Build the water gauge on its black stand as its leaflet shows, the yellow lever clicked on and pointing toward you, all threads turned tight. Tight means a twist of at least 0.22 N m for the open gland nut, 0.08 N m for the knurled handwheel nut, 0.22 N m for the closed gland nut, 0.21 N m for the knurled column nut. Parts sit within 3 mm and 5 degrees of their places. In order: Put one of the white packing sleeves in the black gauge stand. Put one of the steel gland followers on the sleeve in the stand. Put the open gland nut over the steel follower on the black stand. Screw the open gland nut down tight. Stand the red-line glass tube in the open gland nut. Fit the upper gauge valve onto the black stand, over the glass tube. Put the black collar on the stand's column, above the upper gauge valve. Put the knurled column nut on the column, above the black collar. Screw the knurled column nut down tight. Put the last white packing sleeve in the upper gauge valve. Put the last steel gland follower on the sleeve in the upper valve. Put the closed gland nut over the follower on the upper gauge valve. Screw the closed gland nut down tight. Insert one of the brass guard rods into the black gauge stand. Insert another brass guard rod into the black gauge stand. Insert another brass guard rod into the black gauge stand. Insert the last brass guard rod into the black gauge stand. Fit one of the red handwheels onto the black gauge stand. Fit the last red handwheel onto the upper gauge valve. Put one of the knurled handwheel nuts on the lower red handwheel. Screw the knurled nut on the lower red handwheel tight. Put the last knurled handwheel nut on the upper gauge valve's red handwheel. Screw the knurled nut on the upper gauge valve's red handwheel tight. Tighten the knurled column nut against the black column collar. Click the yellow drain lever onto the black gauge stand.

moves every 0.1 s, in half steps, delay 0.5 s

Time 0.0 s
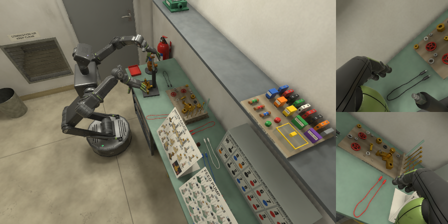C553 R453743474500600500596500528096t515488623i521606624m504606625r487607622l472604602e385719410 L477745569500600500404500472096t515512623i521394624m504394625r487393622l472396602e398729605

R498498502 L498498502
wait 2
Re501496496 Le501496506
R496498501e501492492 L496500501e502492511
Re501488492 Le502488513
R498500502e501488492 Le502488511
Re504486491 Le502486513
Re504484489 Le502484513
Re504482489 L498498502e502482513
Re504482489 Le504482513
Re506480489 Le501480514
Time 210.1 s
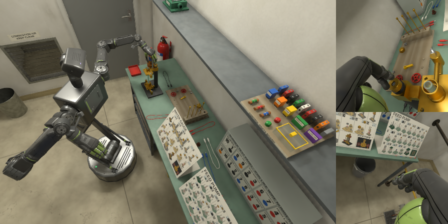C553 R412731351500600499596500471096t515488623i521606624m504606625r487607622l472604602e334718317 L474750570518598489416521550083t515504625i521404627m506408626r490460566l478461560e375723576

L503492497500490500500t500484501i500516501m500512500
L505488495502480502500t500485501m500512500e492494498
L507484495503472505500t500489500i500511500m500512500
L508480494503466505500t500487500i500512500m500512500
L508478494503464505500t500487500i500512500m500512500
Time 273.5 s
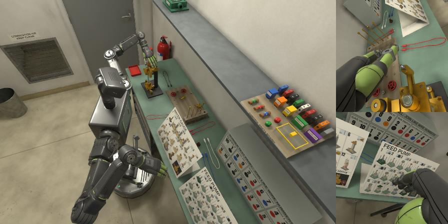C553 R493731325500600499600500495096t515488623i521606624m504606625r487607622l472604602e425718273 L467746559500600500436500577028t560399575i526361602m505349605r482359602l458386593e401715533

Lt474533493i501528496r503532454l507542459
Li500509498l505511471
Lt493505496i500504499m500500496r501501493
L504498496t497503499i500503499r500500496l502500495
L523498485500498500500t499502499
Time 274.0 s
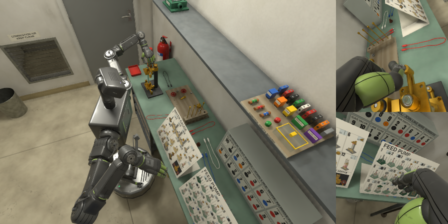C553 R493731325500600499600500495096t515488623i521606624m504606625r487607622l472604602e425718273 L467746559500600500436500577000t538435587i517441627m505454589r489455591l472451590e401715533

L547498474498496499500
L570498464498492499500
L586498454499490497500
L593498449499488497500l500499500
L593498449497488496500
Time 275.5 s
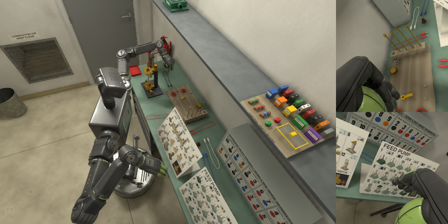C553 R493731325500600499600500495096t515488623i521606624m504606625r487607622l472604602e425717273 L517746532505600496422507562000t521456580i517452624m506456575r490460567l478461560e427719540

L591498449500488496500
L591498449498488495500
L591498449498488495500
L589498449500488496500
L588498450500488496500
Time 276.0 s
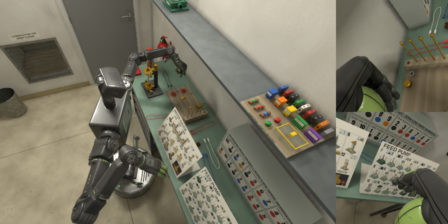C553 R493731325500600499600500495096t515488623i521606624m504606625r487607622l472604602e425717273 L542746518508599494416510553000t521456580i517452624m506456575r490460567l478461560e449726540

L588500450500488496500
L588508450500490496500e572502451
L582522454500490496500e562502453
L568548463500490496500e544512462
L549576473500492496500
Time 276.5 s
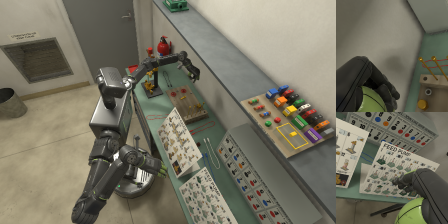C553 R493731325500600499600500495096t515488623i521606624m504606625r487607622l472604602e425717273 L568746504512599494411514543000t521456580i517452624m506456575r490460567l478461560e473732531

L524592488
L506602496
L499604502
L496604503
L497604501
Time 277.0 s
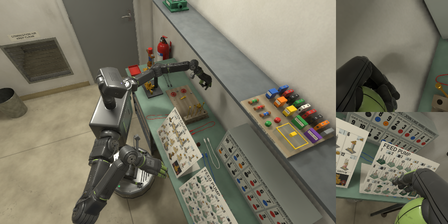C553 R493731325500600500600500495096t515488623i521606624m504606625r487607622l472604602e425718273 L589756493516599494408517535000t521456580i517452624m506456575r490460567l478461560e488734519

L497602501
L496602500
L496598498e502536483
L497578501e504526484
L497552501
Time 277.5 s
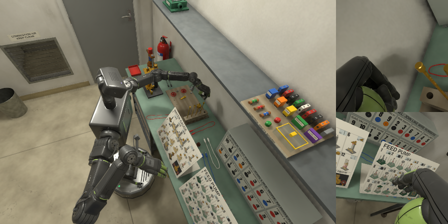C553 R493731325500600500600500495096t515488623i521606624m504606625r487607622l472604602e425718273 L590785492516598494408517534000t521456580i517452624m506456575r490460567l478461560e486746518

L497524501
hold
hold
hold
hold
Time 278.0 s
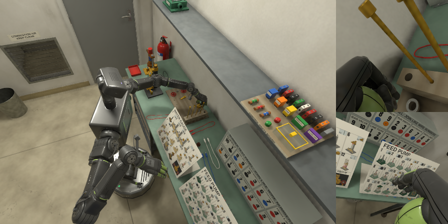C553 R493731325500600500600500495096t515488623i521606624m504606625r487607622l472604602e425718273 L590809492516598494408517534000t521456580i517452624m506456575r490460567l478461560e486755514

hold
L497496501
hold
L496496500
hold
L497498501
hold
L496508500
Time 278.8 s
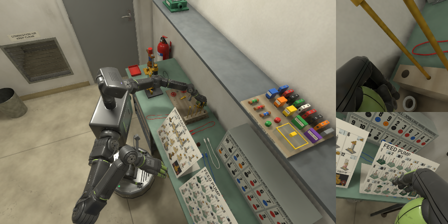C553 R493731325500600500600500495096t515488623i521606624m504606625r487607622l472604602e425718273 L590810492516598494408518534000t521456580i517452624m506456575r490460567l478461560e486756514

L494518499
L494528499
L494534499
L494532499
L497520501
L493508501
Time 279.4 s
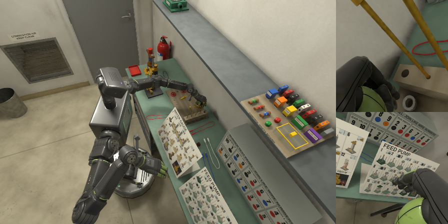C553 R493731325500600500600500495096t515488623i521606624m504606625r487607622l472604602e425718273 L589811492516598494408517534000t521456580i517452624m506456575r490460567l478461560e486757514

L487500504
L480498508
L478498509
L478498509
L478498509i500502500
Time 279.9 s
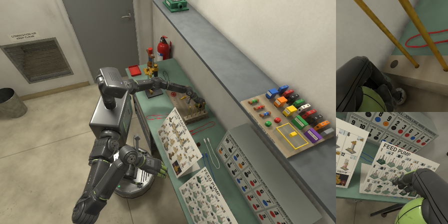C553 R493731325500600500600500495096t515488623i521606624m504606625r487607622l472604602e425718273 L589819492516598494408518534000t521456580i517452624m506456575r490460567l478461560e485760512

L478498509
L478498509i500501500
L480498508i500499500
L486496506
L493494501
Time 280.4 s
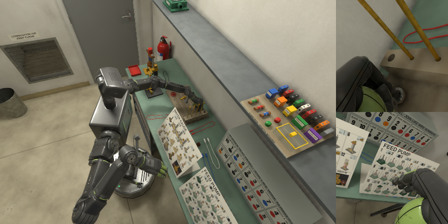C553 R493731325500600500600500495096t515488623i521606624m504606625r487607622l472604602e425718273 L584819494517598494408518534000t521456580i517452625m506456575r490460567l478461560e480759517

L498490499i500501500
L501484498i500500501
L500478500
L497472501
L497466501
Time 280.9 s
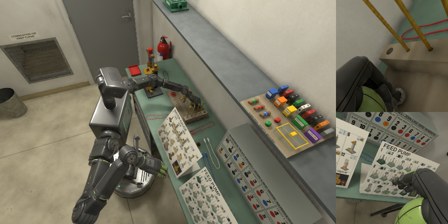C553 R493731325500600500600500495096t515488623i521606624m504606625r487607622l472604602e425718273 L579819496517598494408518534000t521456580i517452624m506456575r490460567l478461560e477759520

L500470500
L500478500
hold
hold
hold
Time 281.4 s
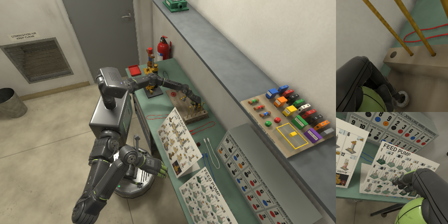C553 R493731325500600500600500495096t515488623i521606624m504606625r487607622l472604602e425718273 L579814496516598494408517534000t521456580i518453624m506456575r490460567l478461560e476756522

hold
hold
hold
L496498498
hold
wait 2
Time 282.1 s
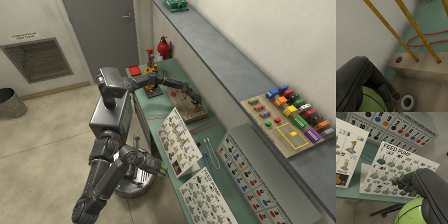C553 R493731325500600500600500495096t515488623i521606624m504606625r487607622l472604602e425718273 L579810496516598494408518534000t521456580i518453624m506456575r490460567l478461560e476755522

Lt500500502i499496501
Lt499500515i499482504m499500511
Lt497516537i501462505m499486534
Lt495544542i504451501m499464547
Lt495555527i505460498m501442538l501500500
Lt497541508i505473495m501455518
Lt499520498i504484496m501471503
Lt500507499m501488500
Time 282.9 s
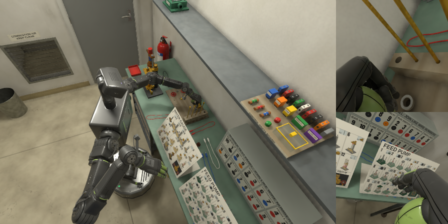C553 R493731325500600500600500495096t515488623i521606624m504606625r487607622l472604602e425718273 L579810496516598494408518534000t520457596i517440628m505456587r490460567l478461560e476755522

hold
Lm500497500
L500498500501500503500t500489501i500509500m500510499
L500496500504502506500t500485501i500512500m500511499
L499492497505504512500t500485501i500512500m500512500
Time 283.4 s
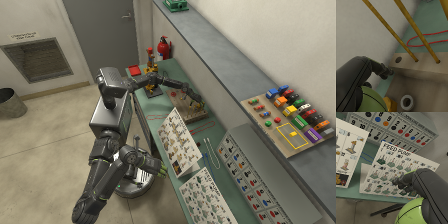C553 R493731325500600500600500495096t515488623i521606624m504606625r487607622l472604602e425718273 L579810496516598494408518534096t515511623i523397625m506397625r490460567l479461560e476755522

L502488496507504517500t500488500i500511500m500513500
L503490495506504519500t500487500i500513500m500513500
L502490496506504514500t500486500i500512500m500512500
L499492497504504509500t500488500i500512500m500512500
Lt500499500i500501500m500501500r500500499
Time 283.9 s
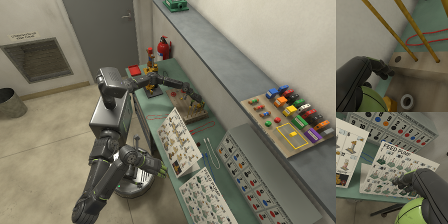C553 R493731325500600500600500495096t515488623i521606624m504606625r487607622l472604602e425718273 L579810496512599496407512536077t515498624i524408625m506405625r490460567l479461560e478755521

Lt500495500i500503500m500503500r500500498l500500499
Lt500498500i500503500m500504500r501500500l501500500
Lm500505500l501500500
Lt499500500i500501500m499500500r500500501l500500501
Lt500495499i500502499m500501499r500500499l500500499
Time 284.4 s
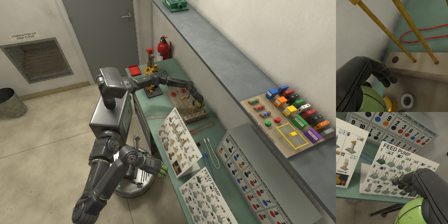C553 R493731325500600500600500495096t515488623i521606624m504606625r487607622l472604602e425718273 L580809495500600500408500539044t515482624i524424625m506423625r490460566l479461560e484753518

Lt500499500i500501500m500501500r499500500l499500500
Lt500495499i500504500m500504500r500500499l500500499
Lt500502501i500500501m500501501r500500501l500500501
Lt500502500i500499500
hold
Lt500501500
L498502499
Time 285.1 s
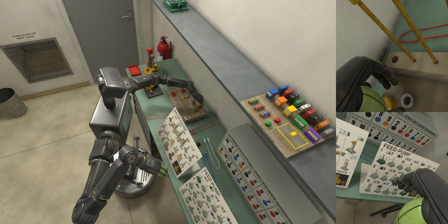C553 R493731325500600500600500495096t515488623i521606624m504606625r487607622l472604602e425718273 L580809495500600500408500539035t515477624i524428625m506427625r490460566l478461559e484753518

L498514499
L498530499
L498544499e505512489
L498546499
L498534499
L497522501
L497508501
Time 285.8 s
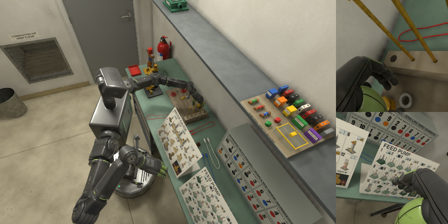C553 R493731325500600500600500495096t515488623i521606624m504606625r487607622l472604602e425718273 L580812495500600500408500539038t515480624i524427625m506426626r490460567l478461560e484754517

hold
hold
L497498501
L497496501t500495500i500504500m500505500
L497494501
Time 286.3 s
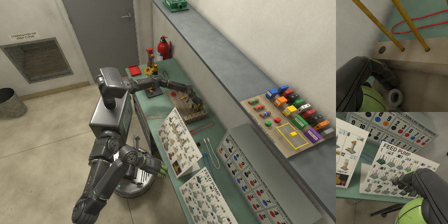C553 R493731325500600500600500495096t515488623i521606624m504606625r487607622l472604602e425718273 L580820495501600500408500539038t515480624i524427625m506427625r490460567l478461560e485757514

Lt500495500i500505500m500505500
Lt500495500i500504500m500505500
Lt500496500i500504500m500505500
Lt500496500i500505500m500505500
Lt500501500i500505500m500500499
Li500505500m500500499
Lt500495499i500501500m500503499r500500499
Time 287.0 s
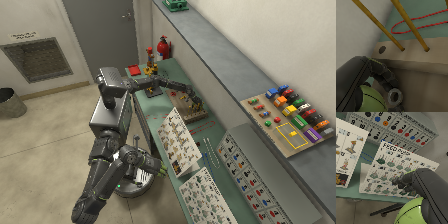C553 R493731325500600500600500495096t515488623i521606624m504606625r487607622l472604602e425718273 L580820495500600500408500539028t515475624i524431625m506432625r490460567l478461560e485757515

Lt501489498i499501499m500505499r500500498l501500498
Lt501488497m500505499r500500497
L498492499t501491498r500500497l501500497
L498486499i500503499m500505498r500500497l501500497
L498476499t500492498i500504499m500506498r500500497
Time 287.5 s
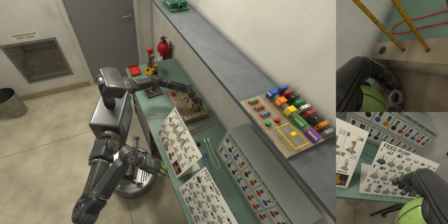C553 R493731325500600500600500495096t515488623i521606624m504606625r487607622l472604602e425718273 L580820495500600500408500539024t515475625i524437626m506434625r490460567l478461560e485757515

L497468501r500500497l500500498
L499460502r500500497l500500498
L500456500t500491498l500500498
L498470499r500500497l500499498
Lt500490498m500506498l500499498
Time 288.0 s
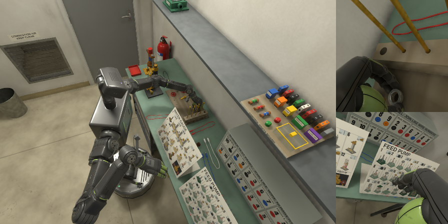C553 R493731325500600500600500495096t515488623i521606624m504606625r487607622l472604602e425718273 L580818495500600500408500539022t516472624i524435625m506435625r490460563l479461556e484756516

Lr500499498
Li499504499l500499499
L498494499m499507497l500499499
L498474499t500489497r499499499
L498448499l500499499
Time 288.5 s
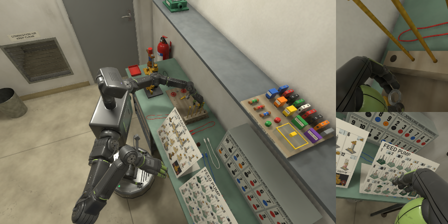C553 R493731325500600500600500495096t515488623i521606624m504606625r487607622l472604602e425718273 L580810495500600500408500539022t516472624i524436625m506435625r491460559l479460553e484753517

L498420499r499499499
L497404501r500498499
L499396502
L500396500e508456506
L498396499
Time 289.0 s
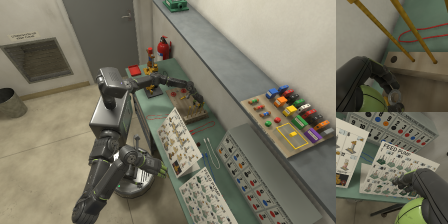C553 R493731325500600500600500495096t515488623i521606624m504606625r487607622l472604602e425718273 L580806495500600500408500539021t516472625i523436625m506435625r490459557l478459552e484751519

L498398499
L498396499
L496396500
L489398504
L477402511499502502500
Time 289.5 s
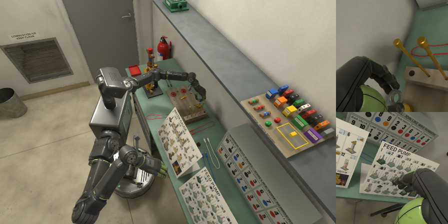C553 R493731325500600500600500495096t515488623i521606624m504606625r487607622l472604602e425718273 L580780495501600500408500539021t516472624i523436625m506435625r490457556l478458551e485740521

L454420524499506502500
L434440538500508500500t499489497
L418464546500510500500e438490547
L412484550500510500500e426496550
L410496549499510502500e421502545
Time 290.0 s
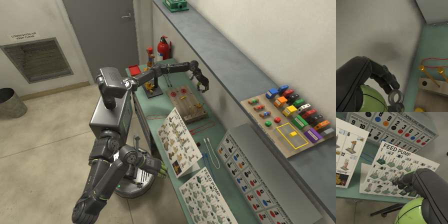C553 R493731325500600500600500495096t515488623i521606624m504606625r487607622l472604602e425718273 L578753496500600500408500539021t516472624i523436625m506435625r490457556l478458551e488730520

L410498549499512502500e417498541
L410500549497512501500
L410500549497512501500
L409500548500512500500
L409500548500510500500
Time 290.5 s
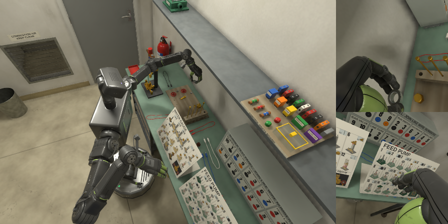C553 R493731325500600500600500495096t515488623i521606624m504606625r487607622l472604602e425718273 L559742507500600501412500547021t515472624i523436625m506435625r490457556l478458551e470728532

L409502548499510502500
L409504548499512502500
L410504549500512500500e415480500
L411504547500510500500
L411506547499510502500
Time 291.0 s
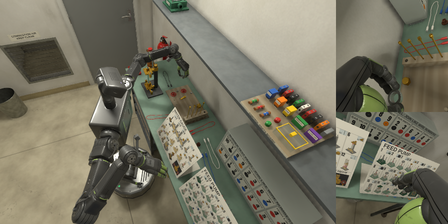C553 R493731325500600500600500495096t515488623i521606624m504606625r487607622l472604602e425718273 L534742521501600500417500556021t515472624i523436625m506435625r490457556l478458551e445724540

L411506547499512502500
L410506549500512500500
L413506548500510500500
L413506548499510502500
L412506545499512502500
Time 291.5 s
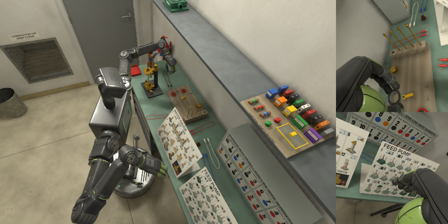C553 R493731325500600500600500495096t515488623i521606624m504606625r487607622l472604602e425717273 L510744534501600500423500564021t515472624i523436625m506435625r490457556l478458551e421718540

L412506545500512500500
L417506545500510500500
L435504536501508503500
L454502524501506503500
L478500512
